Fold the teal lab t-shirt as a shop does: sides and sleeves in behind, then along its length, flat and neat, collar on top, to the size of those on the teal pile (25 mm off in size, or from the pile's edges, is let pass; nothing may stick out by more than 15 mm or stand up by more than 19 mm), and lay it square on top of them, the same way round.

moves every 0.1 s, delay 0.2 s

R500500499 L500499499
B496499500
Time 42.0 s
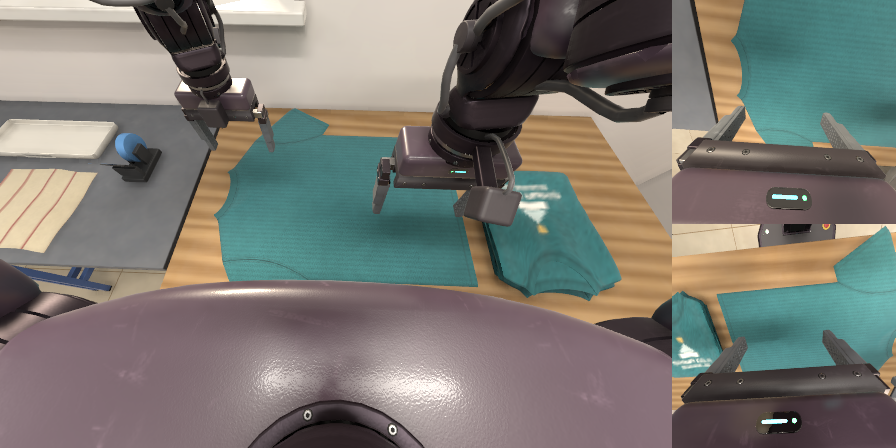C564 R534572292500600500400500506110e606502275 L455587339500600500600500495110e404502286

B487496500
B474493500
R502498494 B461490500
B451487500
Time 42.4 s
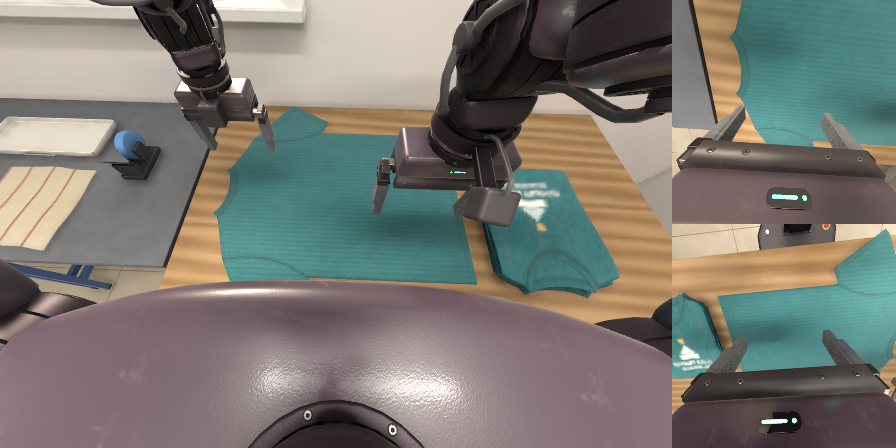C564 R534572292501600499400501506110e606502275 L455587338500600499600500495110e404501285

B445485499
B442484499
B442484500
B445485500
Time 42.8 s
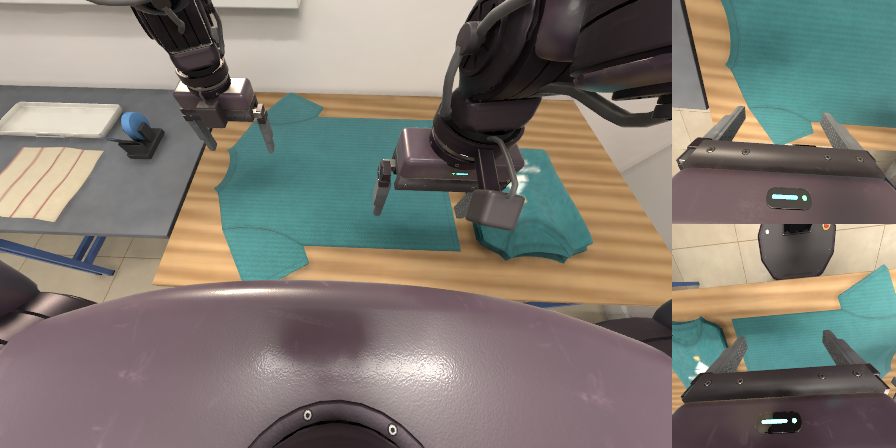C564 R534572292500600500400500506110e605502278 L455586339500600500600500495110e403501289

B451487500
B459489500
B470492500
B483496500
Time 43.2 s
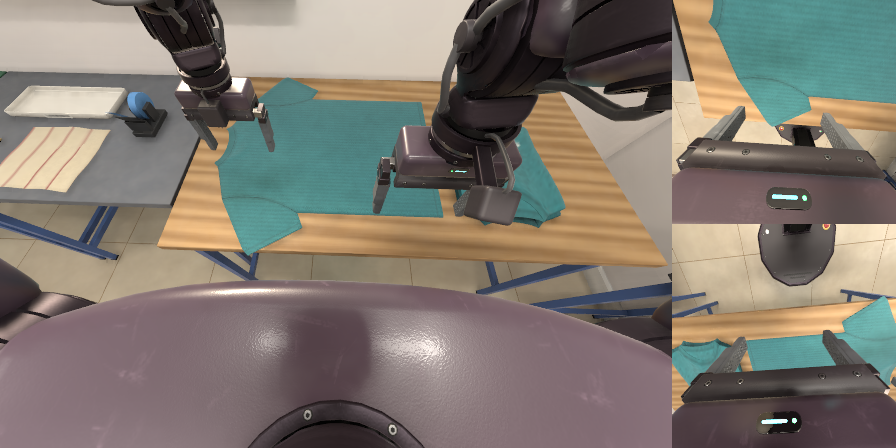C564 R534572293500600500400500506110e605502279 L455587339500600500600500495110e404502290

hold
hold
hold
hold
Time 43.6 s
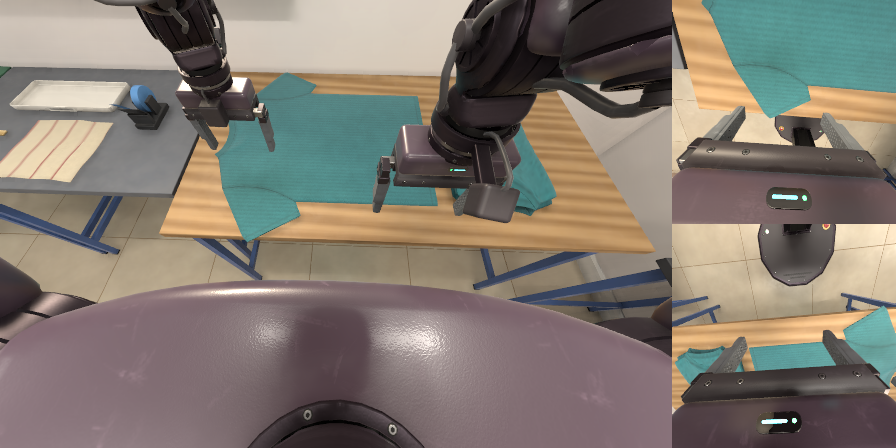C564 R534572293500600500400500506110e606502276 L455587340500600500600500495110e404502287

hold
hold
hold
hold
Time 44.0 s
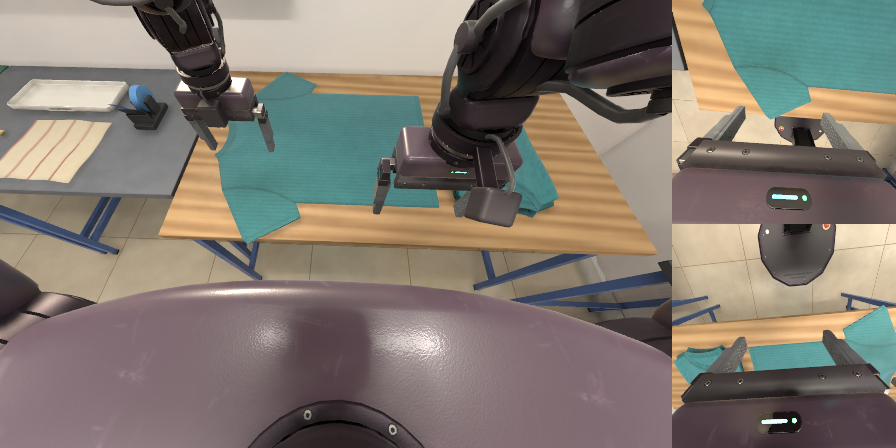C564 R534572292500600500400500506110e606502275 L455587339500600500600500495110e404502286

L500500500
R500496499e500497501 L500496499e501497501
R500489498e500490501 L500489498e501490501
R500482498e500483501 L500481498e501483501
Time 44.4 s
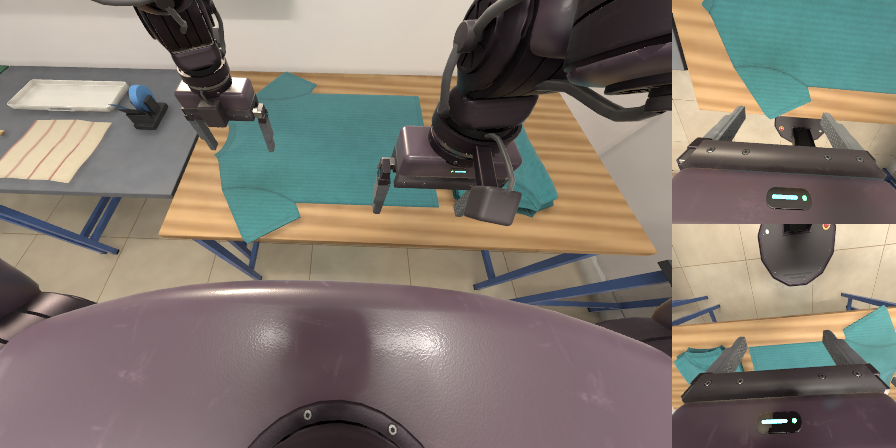C564 R534572292500600500400500506110e606502275 L455587339500600500600500495110e404502286

R500477498e499479500 L500476498e502479501
R500474499e499478499 L501474499e502478501
R500477499e499479500 L501477499e502479501
R500479499e500480501 L500479499e501480502
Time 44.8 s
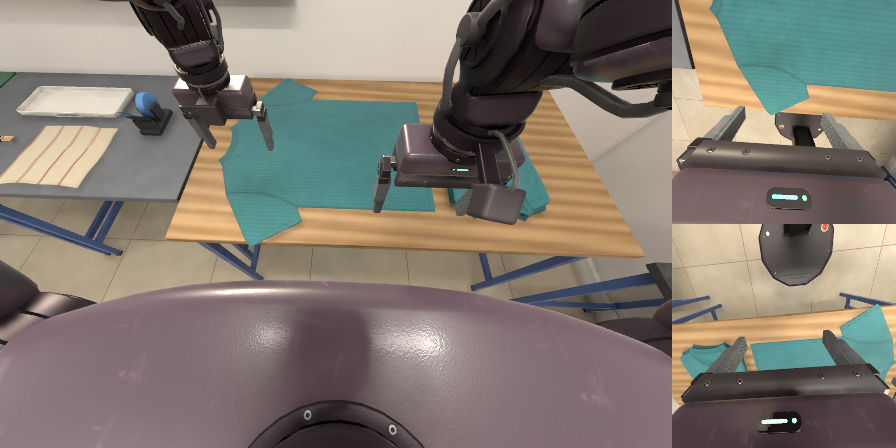C564 R534571292500600500400500506110e606503275 L455585339500600500600500495110e404502286

R501479499e500480501 L500479499e501480502
R500479499e500480501 L500479499e501480502
R500481498e500481501 L500480499e501480502
R500482498e500481502 L500482499e501481502
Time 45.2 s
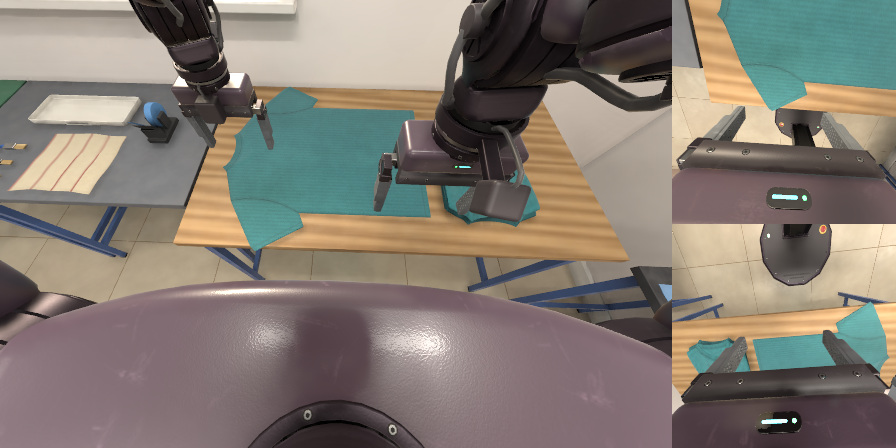C564 R534570292500600500400500506110e606502274 L455585339500600500600500495110e404502286

R500487499e500483503 L500487499e501483503
R500494499e500492503 L500494498
hold
hold
